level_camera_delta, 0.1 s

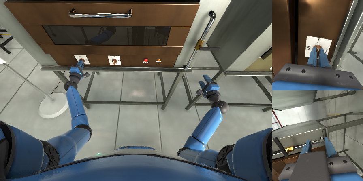R 456 567 464, 2 15 99, -2 99 -15, 47. L -414 565 626, 2 0 100, -1 100 0, 13. Camera 1560, 0 83 55, 100 0 0

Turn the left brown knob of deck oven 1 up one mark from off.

R500500500 L500499499500500500534
